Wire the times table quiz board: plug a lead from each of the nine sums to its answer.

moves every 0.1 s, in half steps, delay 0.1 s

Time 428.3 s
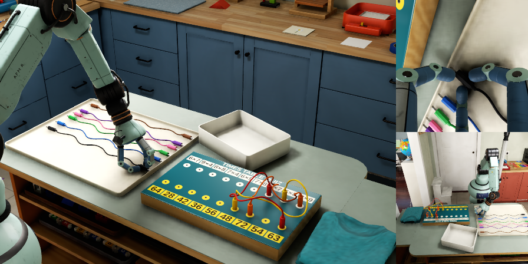C530 R458719581538587468434550556023t500480633i517510632m483510632e411590561

R500502500t500509495i488493492m513493492
Rt500509495i489493492m512493492
Rt500506498i488495493
Rt500503500i488496492m512496492
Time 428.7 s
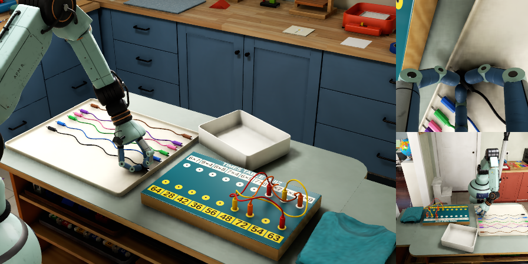C530 R458719581538587468434550556010t500489627i513505630m487505630e411590561

Rt500500503i487496492
Rt500499503i487496491m513498492
Rm513498491
R502496499t500498503i487497490
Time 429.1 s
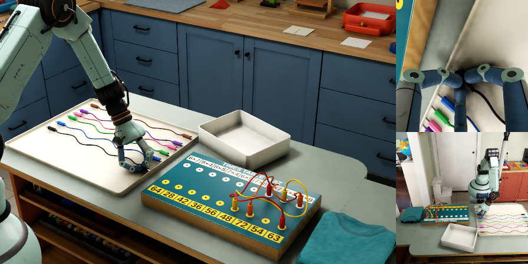C530 R458719581538587468434550556008t500491627i513505631m487504631e411590561

R502492499i487497491m513499491
R500488500i487498491
R500484500i488498492m512499492
R500482500i489498493m511500493
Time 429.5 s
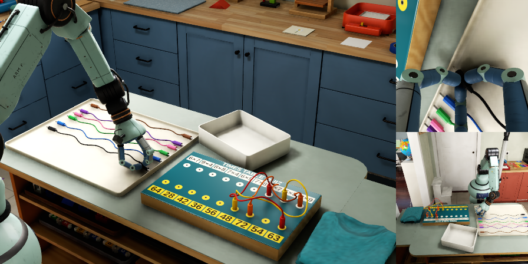C530 R458718581538587468434550556009t500489629i513506631m487505630e410589561

R500486500t500499501i490498493m511500494
R500492500
Rt500499501
hold
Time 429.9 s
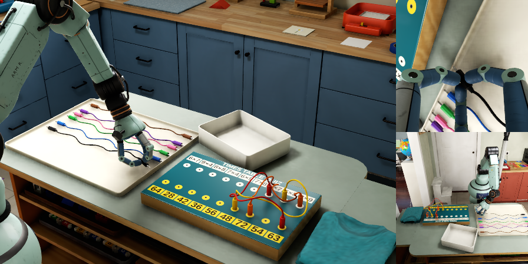C530 R458715581538587468434550556010t500488630i513506631m488505630e409587559

Ri489498492m510499493
hold
R500494500501502502500m511498493
R502484499504504503500t500501500
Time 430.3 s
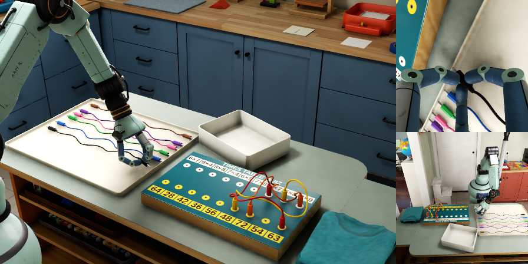C530 R458715581538587468434550556010t500488630i512506631m488507630e409587559

R505470493507508505500i488498492
R512454484513514511500
R521444471519520515500
R529444453526528518500
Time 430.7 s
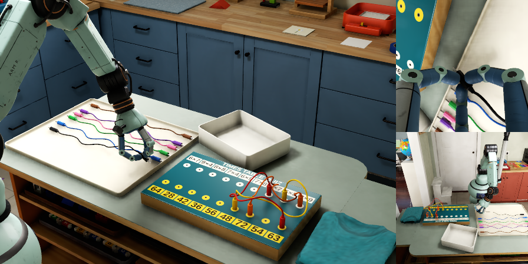C530 R459708579532590470435543563010t500488630i512506631m488507630e409581553

R537454430530532518500
R547470411533532519500m511499493
R551480397535532518500
R554486389537532514500
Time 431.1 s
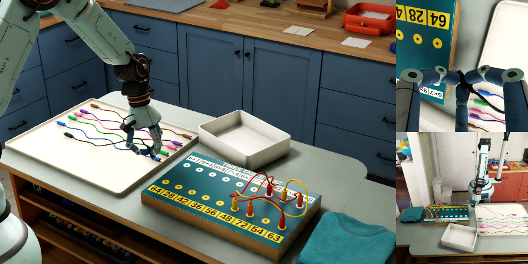C530 R467699565514598486448519583010t500488630i512506631m488507630e411572537

R553488387539532513500i488498492
R552490390539532513500
R552490390542532511500
R554490389546532509500m510498493
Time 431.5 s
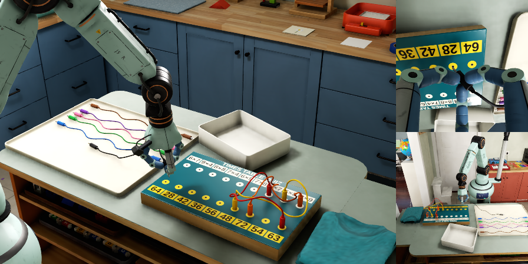C530 R478696541502599514469487594010t500488630i512506631m488507631e417570521

R559492395549532510500t500500501
R566494412550530509500i488499492
R570502440548526508500m511498493
R571512471541522508500
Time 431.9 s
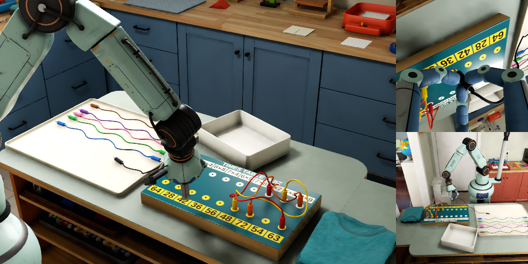C530 R491694519502587548494452587011t500488631i512506631m488507630e430575504

R563524502530514504500
R552532529517508502500i489499493m510498494
R541530542507504501500
R532524542
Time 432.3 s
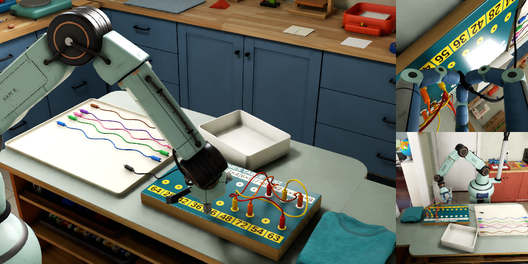C530 R505698519505574567506433574011t500487631i512507631m488507631e443588496

R523518533
R515510524
R507504512
R503500505
